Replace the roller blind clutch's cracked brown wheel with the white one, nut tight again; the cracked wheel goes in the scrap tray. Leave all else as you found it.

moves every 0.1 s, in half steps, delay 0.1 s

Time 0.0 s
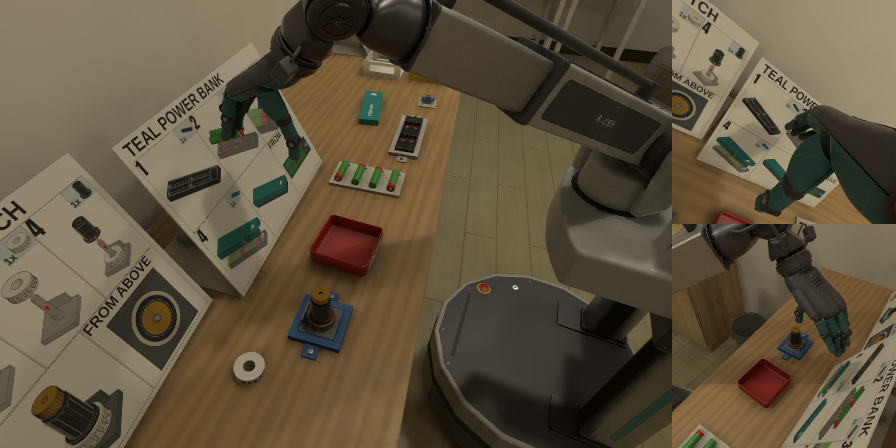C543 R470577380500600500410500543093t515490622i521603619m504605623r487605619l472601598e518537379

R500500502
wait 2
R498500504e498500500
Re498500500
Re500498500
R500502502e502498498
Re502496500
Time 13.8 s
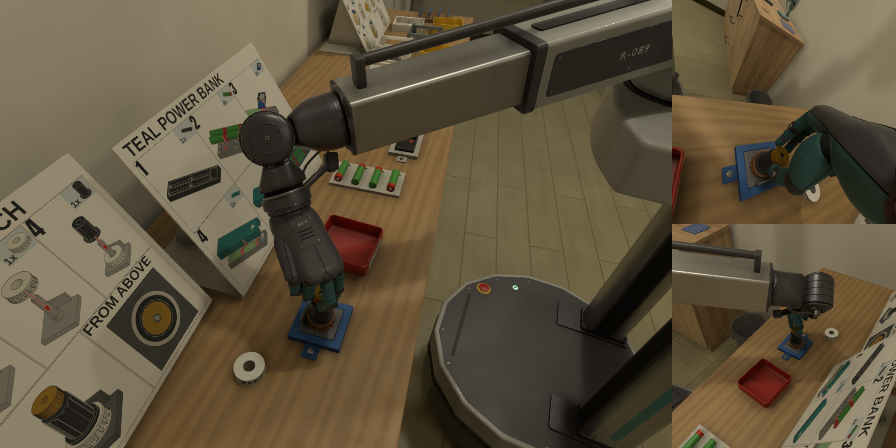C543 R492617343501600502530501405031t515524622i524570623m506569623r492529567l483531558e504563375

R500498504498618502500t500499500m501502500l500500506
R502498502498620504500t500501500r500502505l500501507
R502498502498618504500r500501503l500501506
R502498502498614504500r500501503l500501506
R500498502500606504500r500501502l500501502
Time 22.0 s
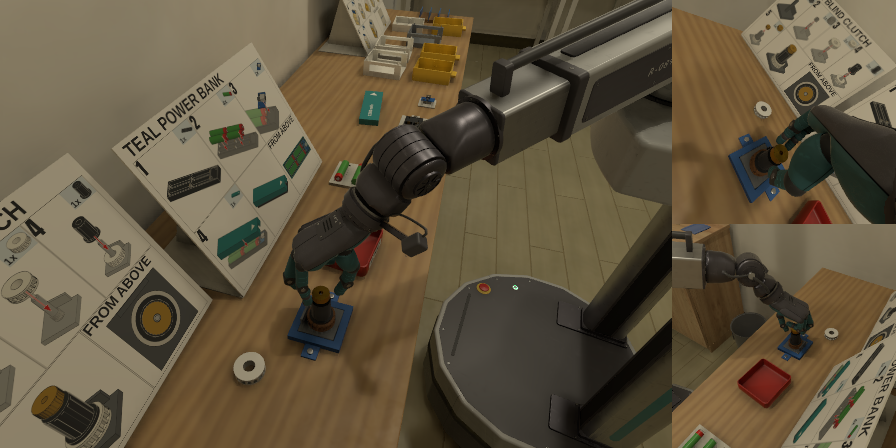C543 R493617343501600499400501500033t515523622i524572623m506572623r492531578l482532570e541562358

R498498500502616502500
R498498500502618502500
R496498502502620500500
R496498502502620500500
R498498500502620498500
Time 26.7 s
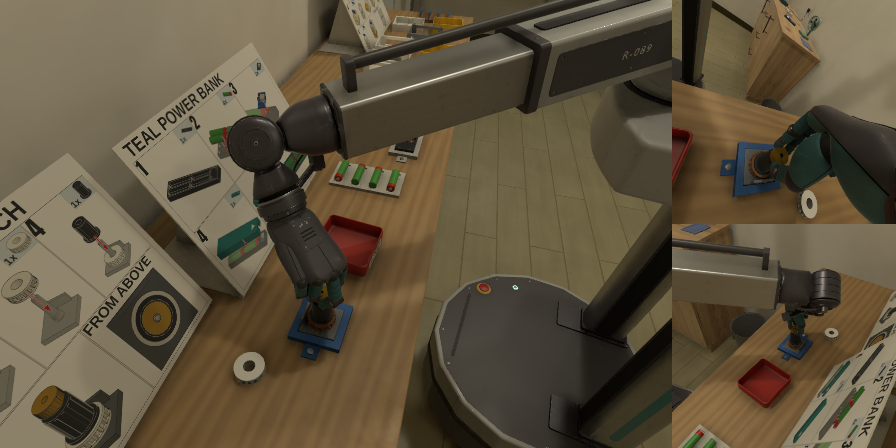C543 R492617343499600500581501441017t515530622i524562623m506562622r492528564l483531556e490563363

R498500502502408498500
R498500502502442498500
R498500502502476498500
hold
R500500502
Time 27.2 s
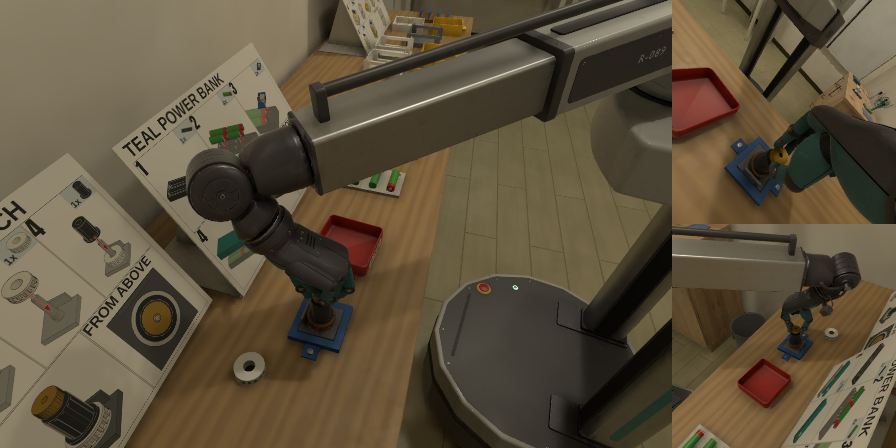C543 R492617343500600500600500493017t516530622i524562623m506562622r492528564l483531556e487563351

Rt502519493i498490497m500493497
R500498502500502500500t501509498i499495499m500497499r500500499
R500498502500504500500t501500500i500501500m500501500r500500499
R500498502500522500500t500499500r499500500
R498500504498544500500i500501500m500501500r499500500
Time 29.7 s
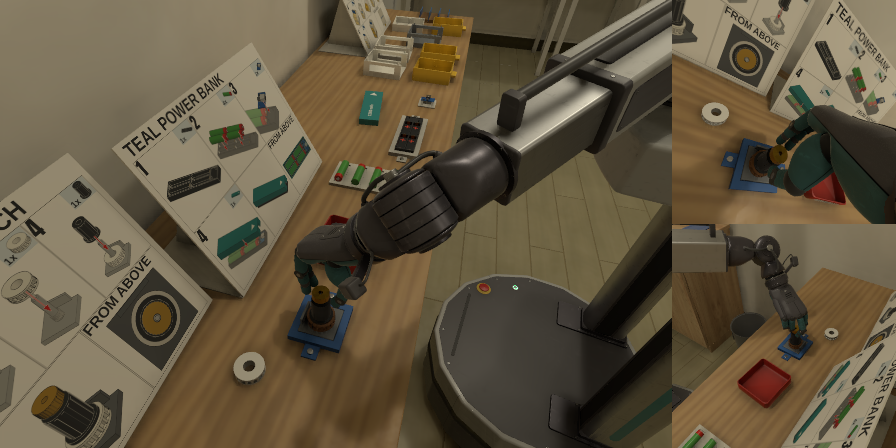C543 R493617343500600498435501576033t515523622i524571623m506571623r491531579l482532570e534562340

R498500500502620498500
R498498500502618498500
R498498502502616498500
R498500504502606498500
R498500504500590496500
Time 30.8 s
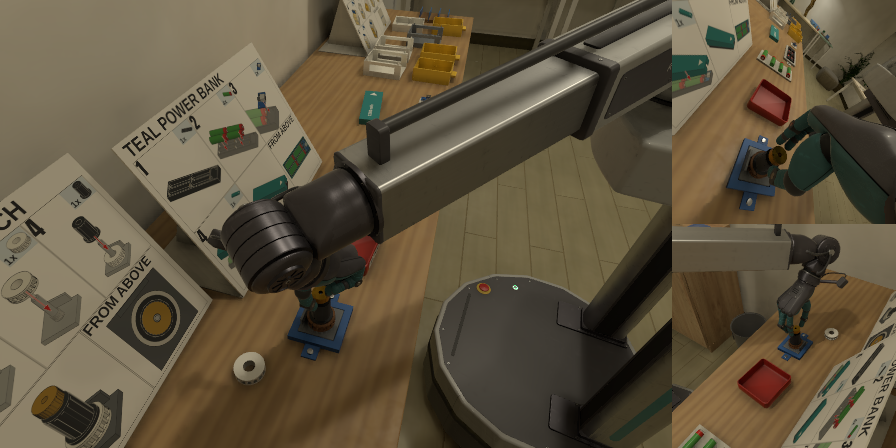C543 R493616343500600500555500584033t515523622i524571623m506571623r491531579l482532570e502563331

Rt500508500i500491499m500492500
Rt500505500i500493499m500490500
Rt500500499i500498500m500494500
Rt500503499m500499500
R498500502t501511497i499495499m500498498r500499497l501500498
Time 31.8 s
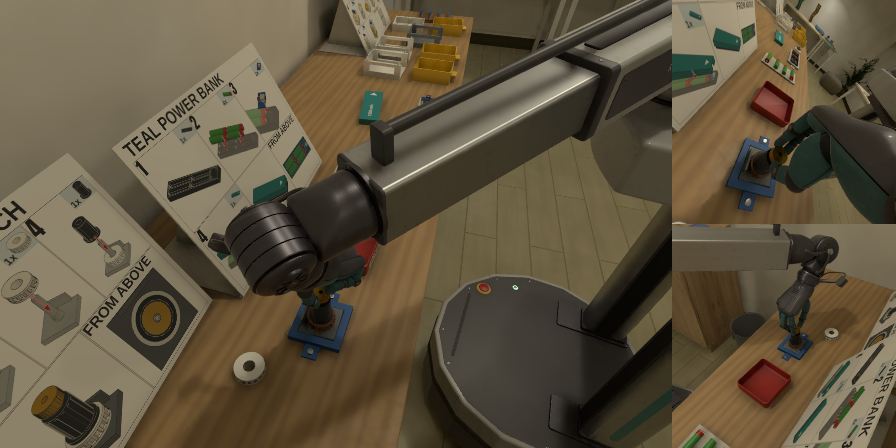C543 R493617343500600500543500590018t515530622i524563623m506563622r492530574l483531564e505563330

R500502502500416500500r500499496l501499496
R500500502500396500500t502516495i498490498r500499496l501500497
R500500502500384500500t502517494i498489497m500493497r500499496
R500502502500378500500t502519494i498488497m500492497r500499496l500501498
R500502502498376502500r500499496
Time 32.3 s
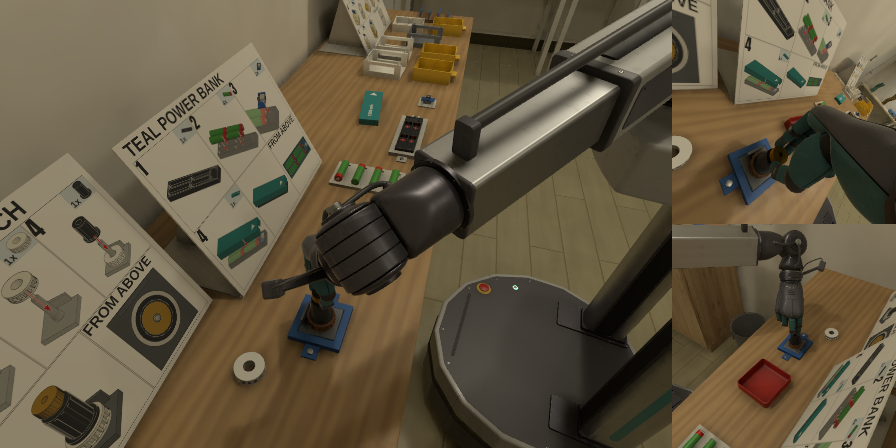C543 R492617343501600500455500589018t515530622i523563623m506562622r492528569l484530559e528562335

R502500502498376502500r500500496l500501498
R502500502498378502500
R500502502498380500500
R502502502498384500500i499487497r500500497
R502502502498390502500
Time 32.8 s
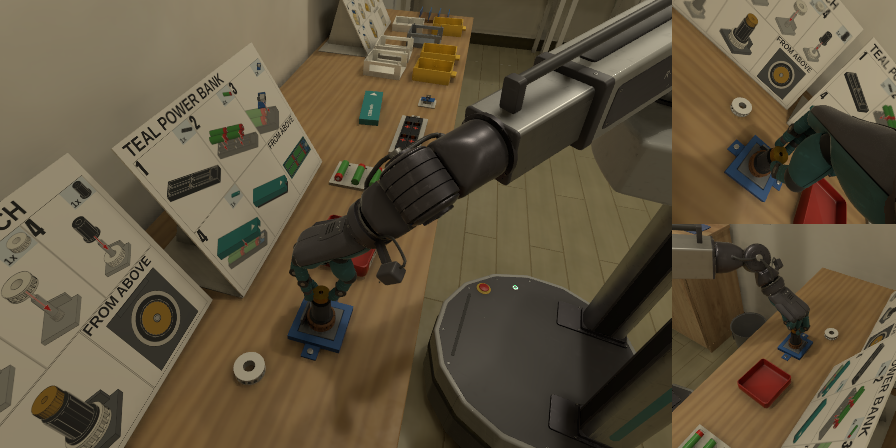C543 R493617343502600501400502501017t515531622i524564623m506563622r492528565l483531557e541561359

R500502504498398502500
R498502504498402500500
R498502504498400498500
R500502504496394498500
R500502502496386498500
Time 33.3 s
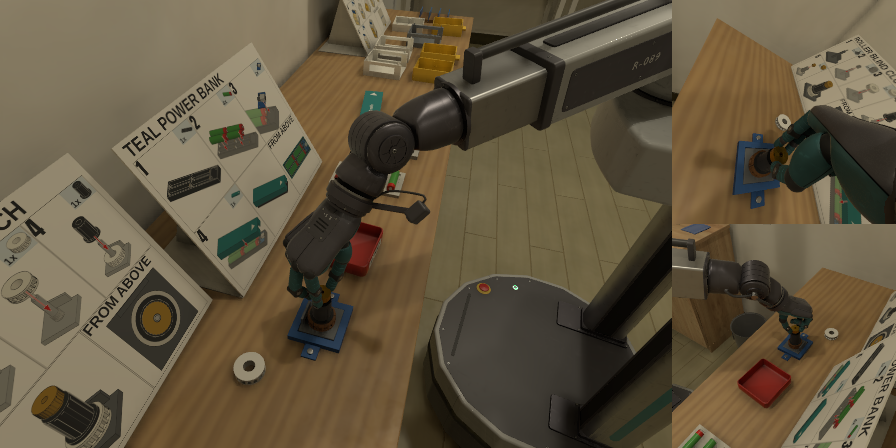C543 R493617343500600502439501421017t514531622i525563623m506563622r492528565l483531556e530562376

R498502502498380496500
R498502502498378496500
R498502502498376496500
R498502504498376496500
R498502504500376496500t505519493r500501498
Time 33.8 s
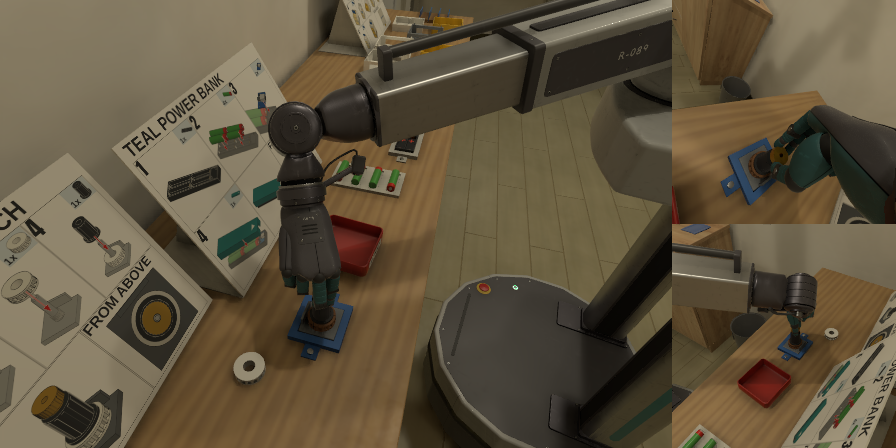C543 R492617343499600500542501409017t514530622i525562623m506562622r492528565l483531556e502562374

R500502502502378496500
R500502502502380496500
R498502502502394496500
R498500502502414496500
R498500502502448498500
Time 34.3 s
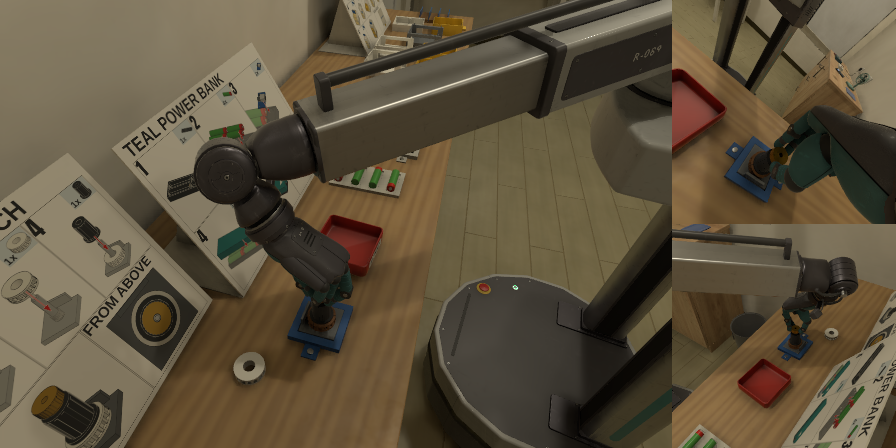C543 R492616343499600500599501484017t515530622i524562623m506562622r492529564l483531556e487563354

hold
hold
hold
R500500504500502500500t502511497i498494499m500496499r500500499
R500500504500508500500t500501500i500499500m500499500r500500499l500500501
R498500504500528500500t500499500i500501500m500501500r499500500l499500500
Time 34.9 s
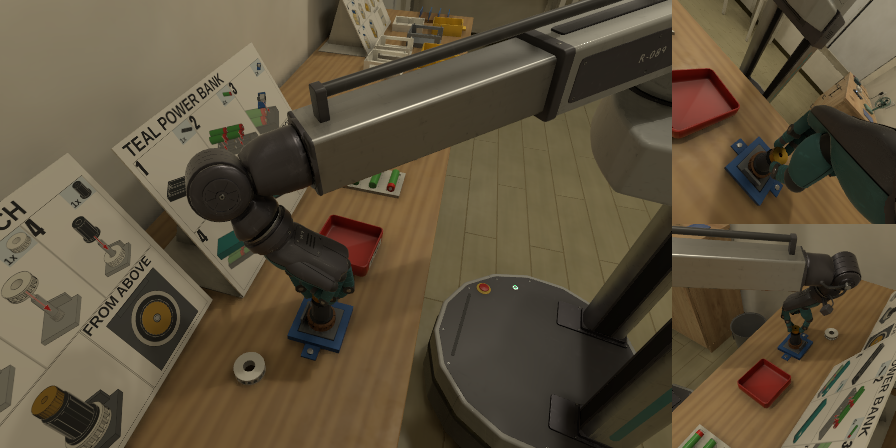C543 R492616343499600500600501492018t515529622i524562623m506562622r492529564l483531556e487563352

R498500502500552500500r499500500l501500500
R498500504498582500500t501500499i500501500m500501499r500500499l501500500
R500500504498606500500t501499499i500501500r501500500l501500500
R500500504498616500500t501496500i500505500m500504500
R500498502498618500500t500494500i500509500m500508500r500500503l500500502
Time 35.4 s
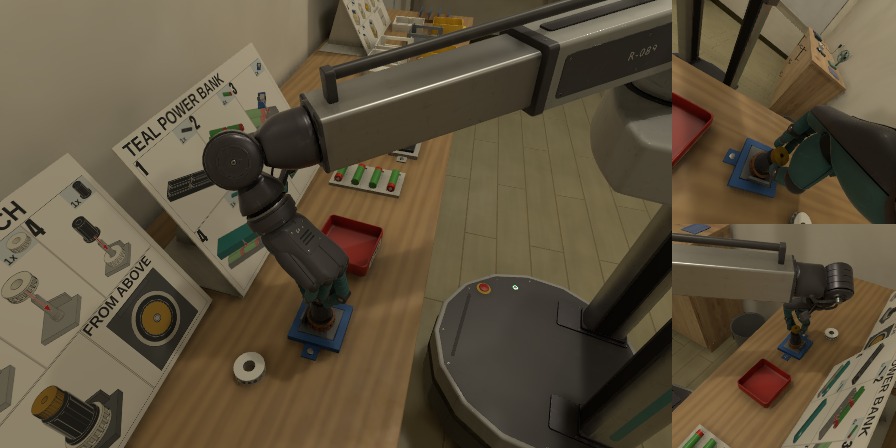C543 R492617343500600501574501433022t515527622i525564623m506565622r493529564l483531556e494563369

R500498502498620502500t500497500i499507499r499501510l499500507
R502498504498620502500i499503500m500503500l499501511
R502498504498620502500r499502508
R500498504498618502500r499502505l500501506
R500498502498616504500
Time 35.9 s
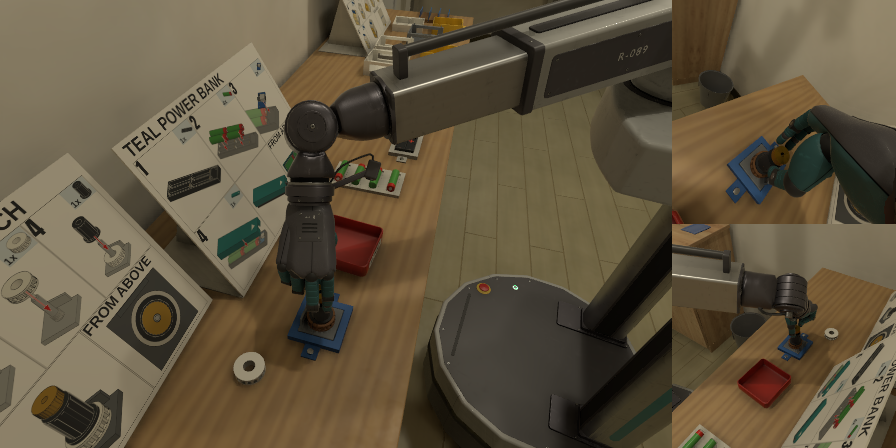C543 R492617343502600501478502403033t515523622i524572623m506571622r492530575l482532566e520562378

R502498502498614504500m501500500l500501502
R502498500498608504500l500500502
R500498500500604504500l500500502
R500496500500600504500
R500496500500602502500
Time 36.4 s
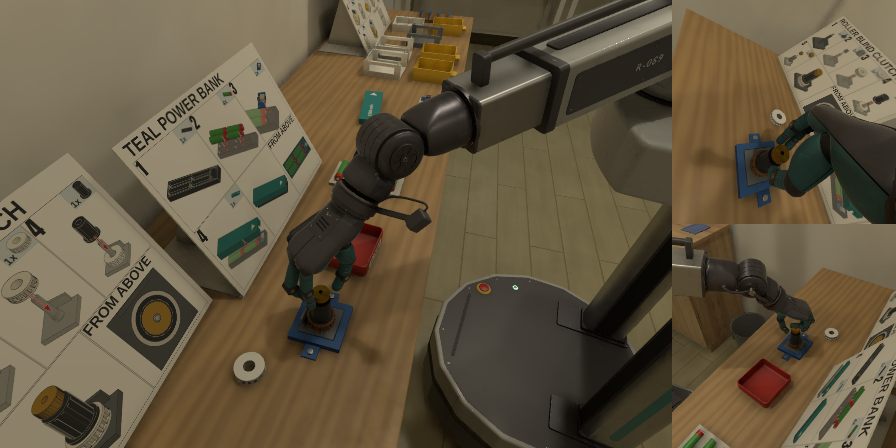C543 R493617343502600500407501464033t515523622i524571623m507571622r491531578l482532570e540562366

R500498500500604502500
R498498500502610502500
R496498500502616502500
R496498500502620502500
R498500502502620500500
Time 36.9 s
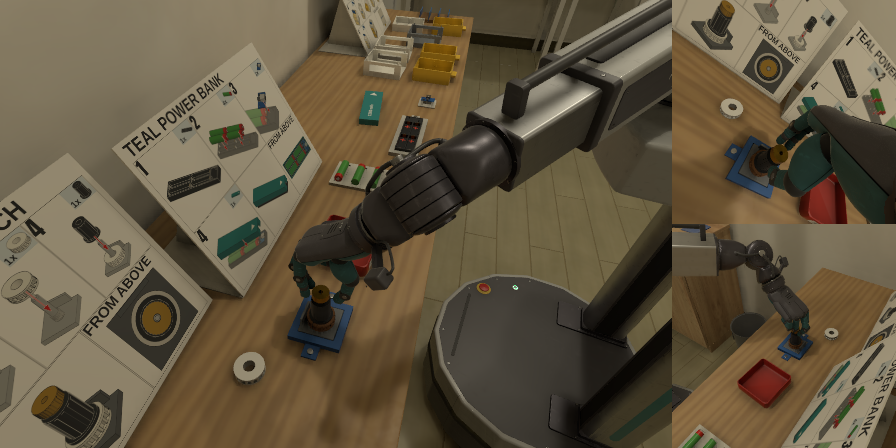C543 R493617343500600498418501557033t515523622i524571623m507571622r491531578l482532570e536562343

R498500502502620498500
R498498500502620498500
R498498500502618498500
R498500500502614498500
R498500502500602498500
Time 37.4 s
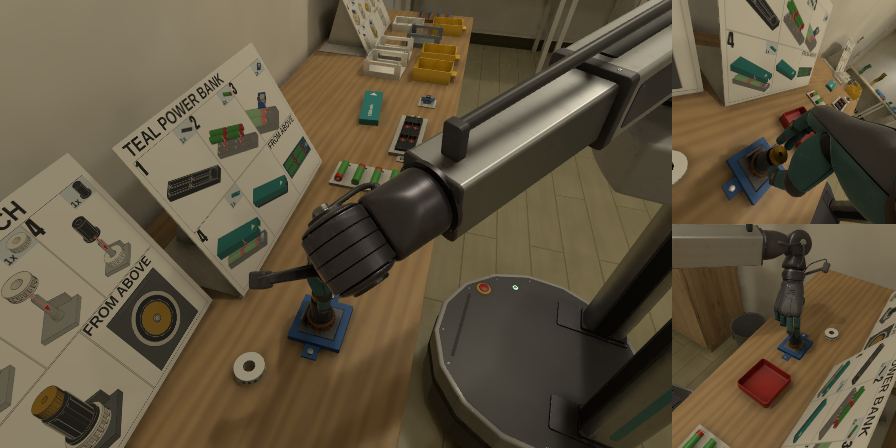C543 R493617343499600499511501599033t515523622i524571623m507571622r491531578l482532570e512563330

R498498502500580498500
R498498504500546498500
hold
hold
Ri500496499
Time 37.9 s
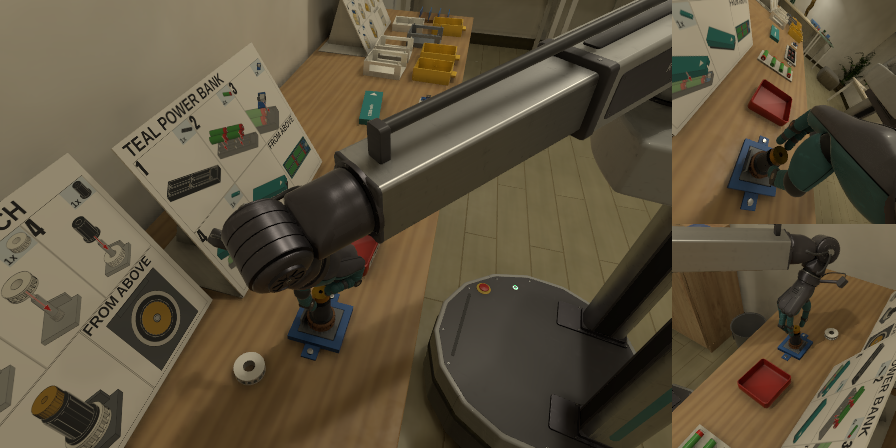C543 R492616343499600500555500584033t515523622i524571623m507571622r491531578l482532570e502563331

Rt500504500i500493499m500497500
R500500502t500507500i500494500m500493500
Rt500510500i500495500m500490500
Rt500504500m500496500
Rt500498500i500499500m500496500
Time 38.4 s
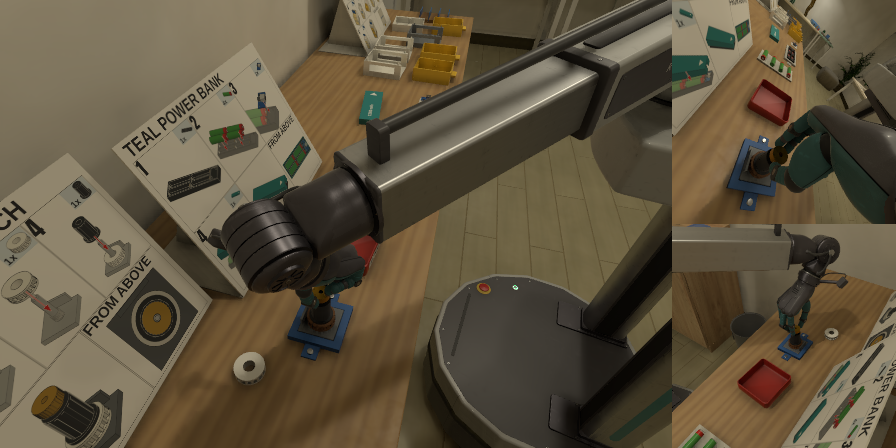C543 R493617343499600500555500584021t515528622i524565623m507564623r491531578l482532570e502563331

Rt500506498i500496499m499498499
Rt501514496i499493499m499495498r500499496l501500498
Rt502521492i498490497m499492496l502499496
R500500502500488500500t502520493r500499496
R500500502500468500500i498489497m500491497r500499496l502499496
R500500502500444500500r500499496l501499496
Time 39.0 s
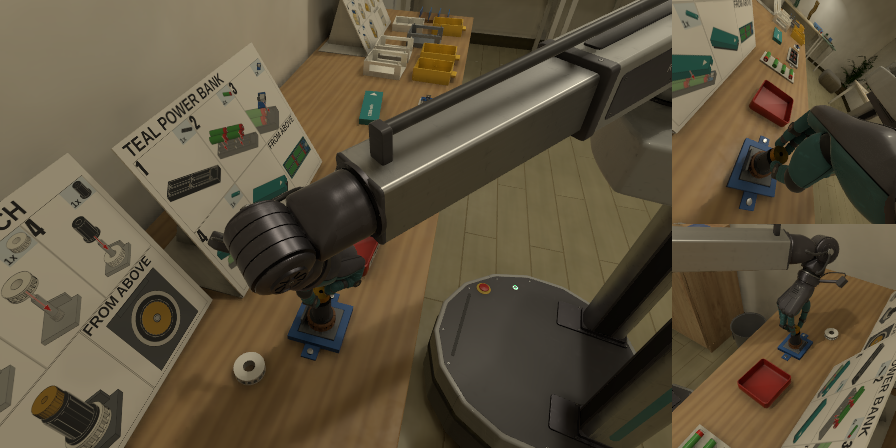C543 R492617343500600500546500589018t515531622i523564623m506563622r491530574l483531565e504563330

R500500502500424500500r500499496l501499496
R500502502500406500500r500499496l501499496
R500502502500394500500r500499496
R500500502500386500500r500499496l500500498
R500500502500384500500t501519493r500499496l500501499
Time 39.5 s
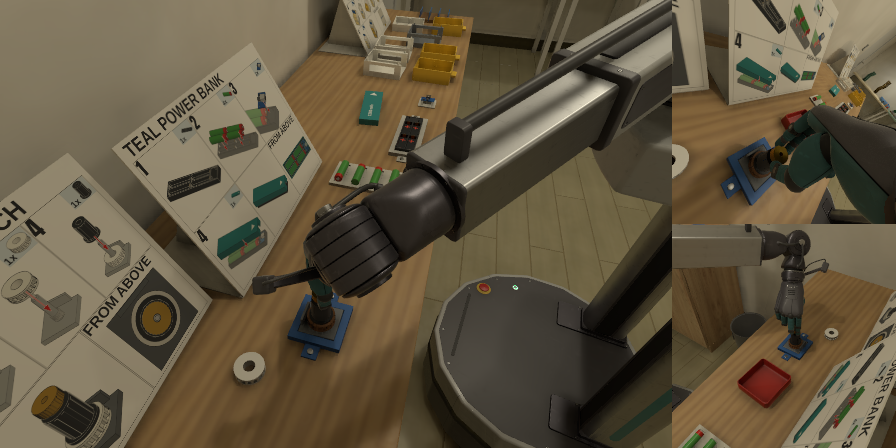C543 R492617343501600500465501594018t515531622i523564623m506563623r491529569l484530559e525562334

R502500502500384502500
R502500502498384502500r500500496l500501499
R502500502498384502500
R500502502498384500500
R500502502498388500500
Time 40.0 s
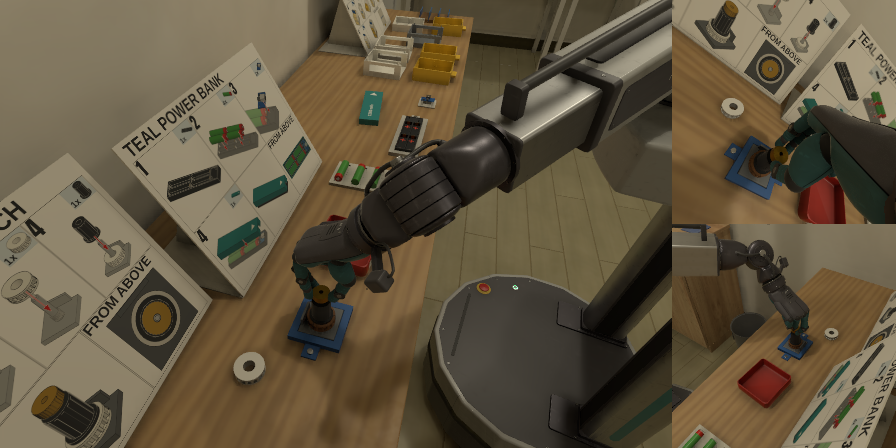C543 R493617343501600501401501517018t515531621i523564623m506563623r492528566l483531557e541562355

R500502504498394502500
R500502504496400502500m500491496r500501497
R500502504496400500500
R500502504498398498500
R498502502498394498500
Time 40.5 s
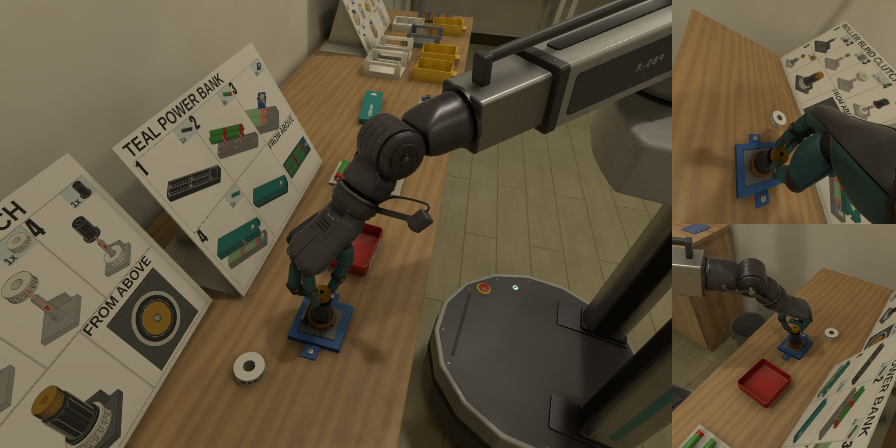C543 R493617343500600502428501431018t515531621i523564623m506563622r492529564l483531557e533562374

R498502502498388498500
R498502502498384496500
R500502502498384496500
R500502502498384496500
R498502502498384496500
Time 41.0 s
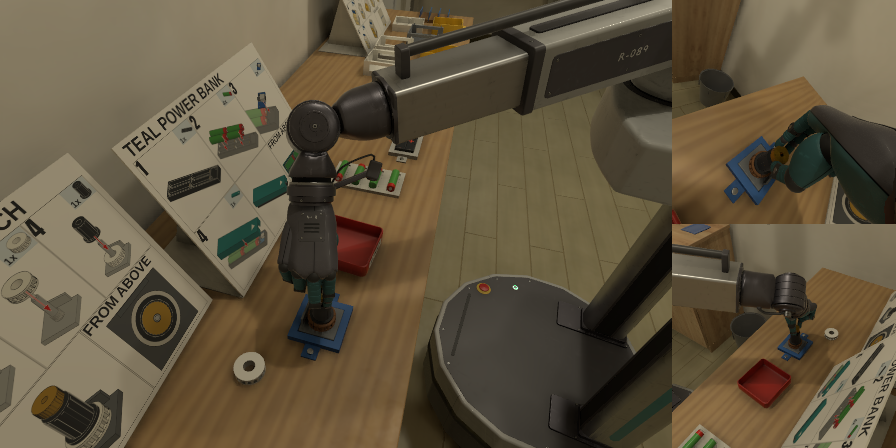C543 R493616343499600501521501402017t514531621i523564623m506563622r492529564l483531557e507562377

R498502502500384496500
R500502502500386496500
R500500502502396498500
R500498502502408498500
R500496502502428498500
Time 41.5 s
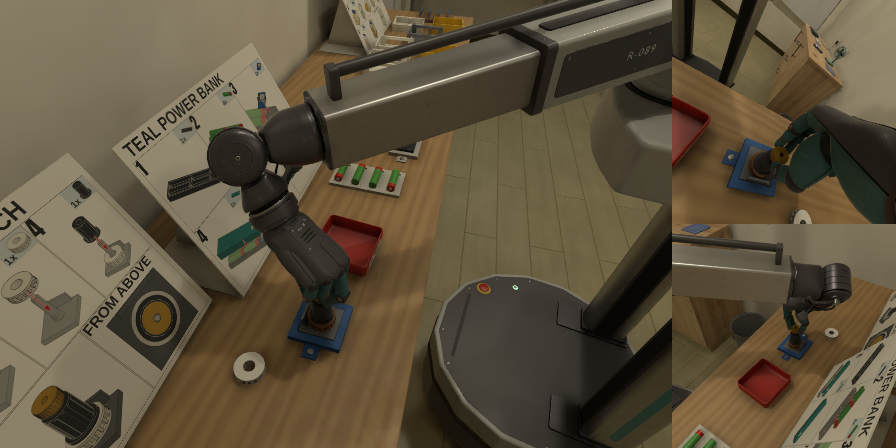C543 R492616343499600500592501461018t514531622i523563623m506563622r492529564l483531557e489562360

R498492502502448496500
R498492502500466498500
R500494502500478500500
R500496502
hold
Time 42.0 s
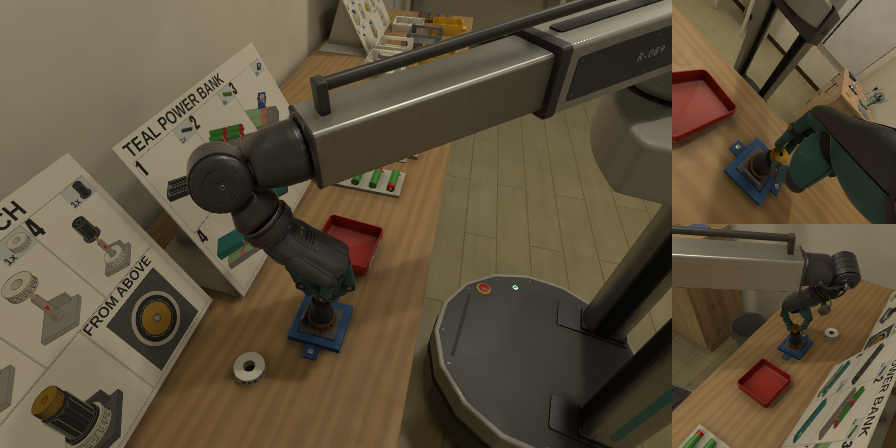C543 R492615343499600500599501490018t514531622i523564623m506563622r492529564l483531557e488562353

R500498502500500498500
hold
hold
R500486500500514500500
R502474496500530500500t504518493
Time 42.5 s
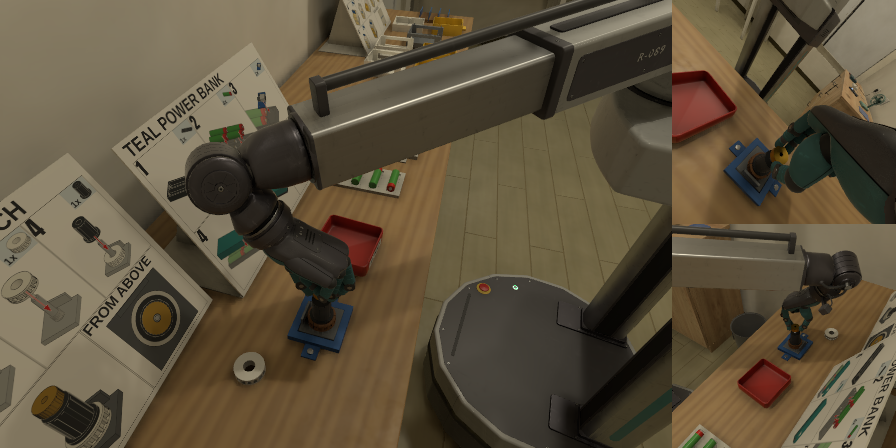C543 R493614343500600500599500486018t514531622i523564623m506563622r492529564l483531557e487561353

R506480484500538500500
R514498466500538500500
R523518442500544500500
R529532426498550502500
R531544420498554502500
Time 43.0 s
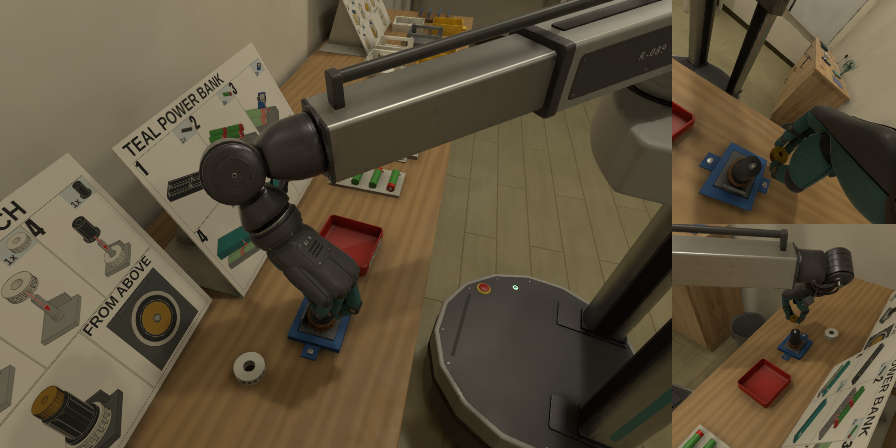C543 R497615331500600501587501450017t516530622i523564623m506562622r492529564l483531557e494562352

R531548422498556500500t501518493
R523556440498558500500
R516560462496556502500
R508554484496546502500
R504542496498534502500
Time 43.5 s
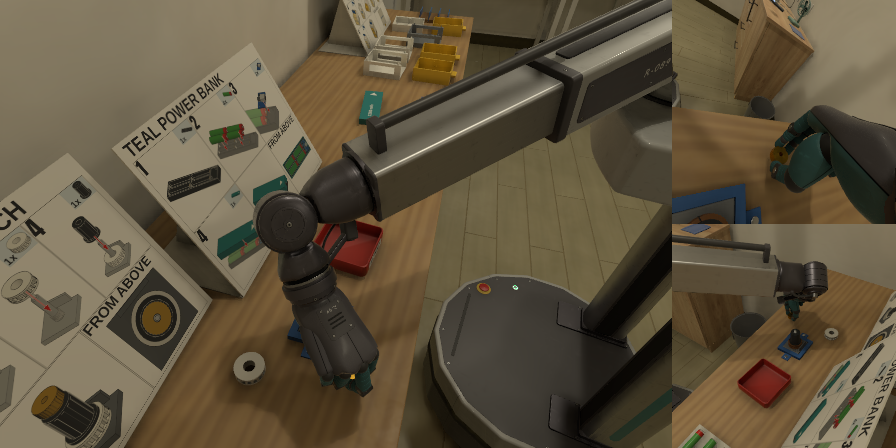C543 R502630317500600501554500416018t515530621i523564623m506562622r492529564l483531557e506574350

R500528502498522500500
R498518504498516500500
hold
R500502502
hold
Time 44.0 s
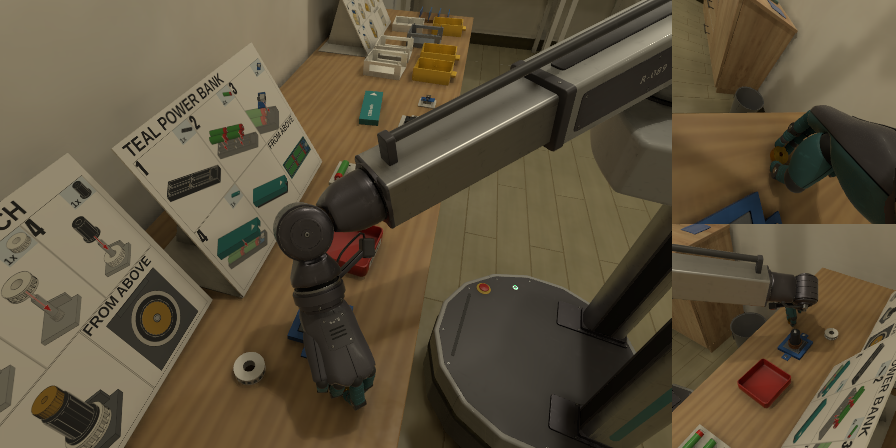C543 R502634317500600500543500410018t515530621i523564623m506562622r492529564l483531557e509577352

hold
R500502502500502500500t501514495i499492498m500493497r500500499
R500502502500506500500t500505499i500497500m500498500l501500500
Rt500499500i500501500m500501500r499500500l499500500
R500500502r499500500l500500501
R500496502i500501500m500501500r500500499l500500501
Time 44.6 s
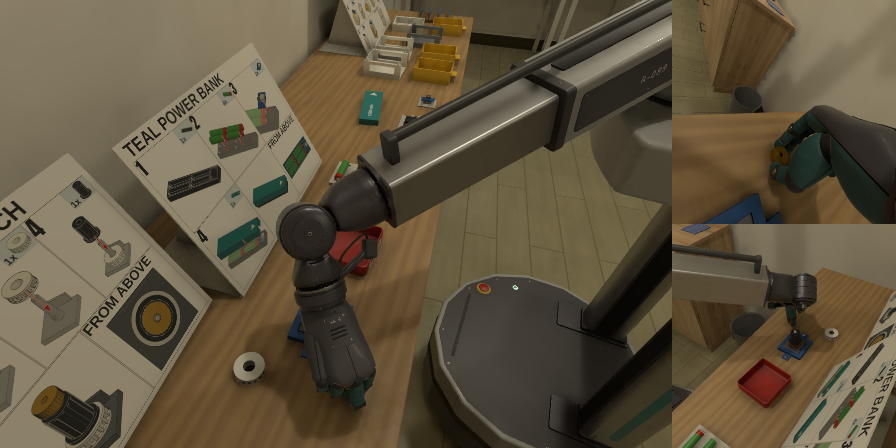C543 R502634317500600500540500408020t515528622i524564623m506563622r492529564l482531556e509578352

R500488502500504500500t501500500i500501500m500501500r501500500l501500500
R498472504500518500500t500498500i500503500m500503500
R498454506500534500500t500493500i500508499m500509500r500500503l500500502
R494436518500548502500t500490500i500510499m500511500r499501507l500500508
R486424534500554502500t500493500i500508500r499501505l500499508
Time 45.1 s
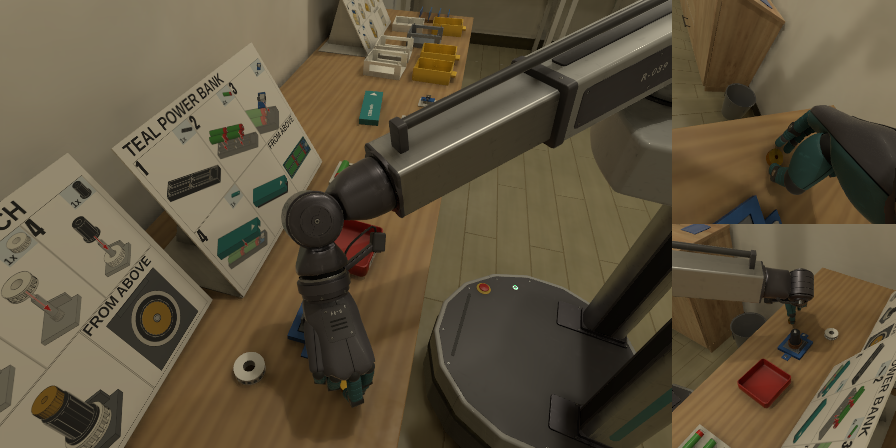C543 R502627317500600500524500403031t515524622i524570623m506570623r492529566l483531558e515569356

R477432564498544500500l500501508
R469448584498528500500r500501503
R465460590500518500500r500501503l500502505
R467470582502514500500r500501503
R475494564502510500500r500501503
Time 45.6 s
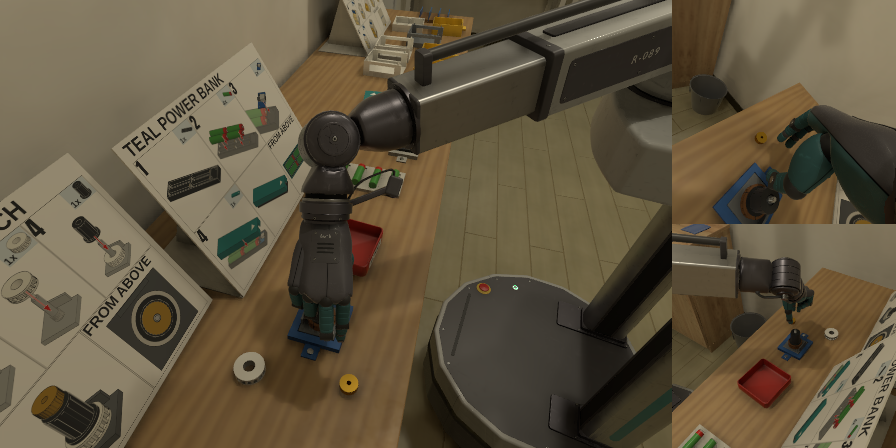C543 R495612335500600500494500400042t515519622i524576623m506576623r492531575l482532567e516558374

R485516544500506500500l500501502
R492536522r500500502
R496546508l500500502
R498540502
R500526502
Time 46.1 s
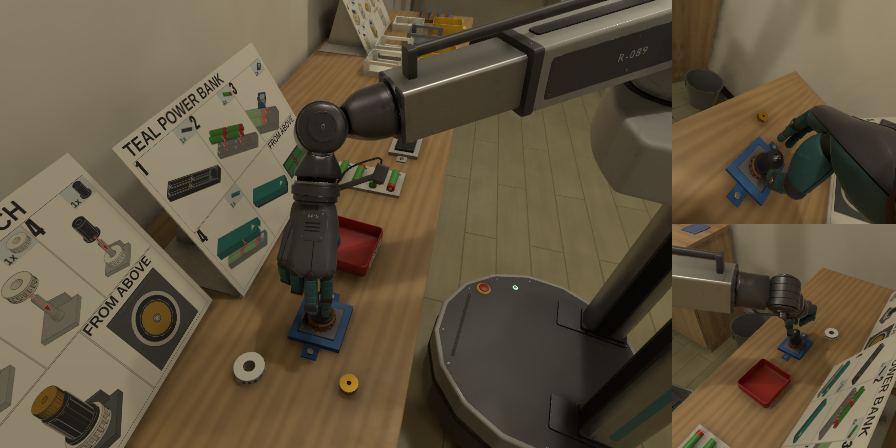C543 R492619343500600500490500401042t515519622i524576623m506576623r492531578l481532570e515565379

R500514504
hold
hold
R500498502
Rt500501500i500496500m500499500
Rt500505500i500493500m500496500
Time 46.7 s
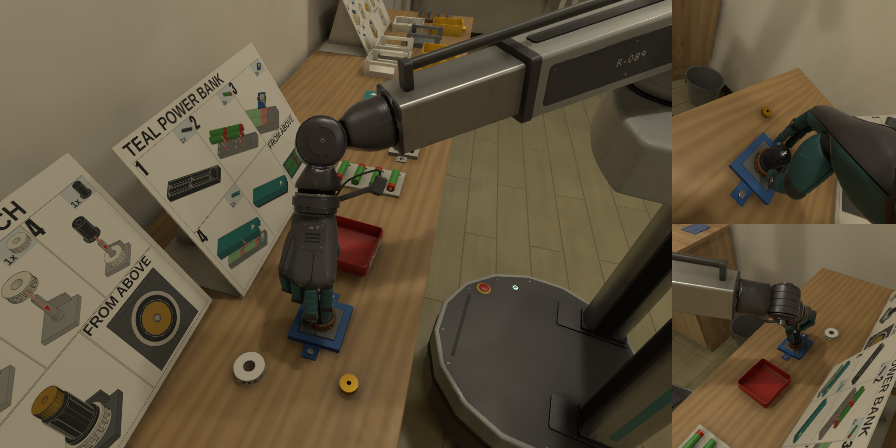C543 R493622343500600500490500401042t515519622i524575623m506576623r492531578l481532571e515567379

Rt500508500i500490500m500492500
Rt500511500i500489499m500490500
Rt500511500m500489500
Rt500504500i500497500m500499500
Rt501503498i499497499r500500499l501500499
